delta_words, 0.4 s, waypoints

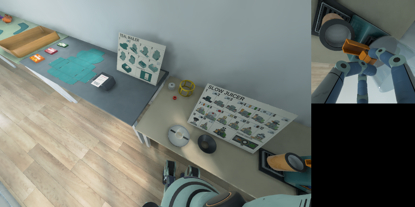R 696 480 16, 41 90 -14, 78 -43 -45, 23, tips 0 17 125, 19 9 149, -19 9 149. Base. Camera 1462, 0 85 53, 100 0 0

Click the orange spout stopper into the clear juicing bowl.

R right 4 down 2 near 2 tipnear 6 tipright 2 close 15t500500500i493499498m507499498 B500500500
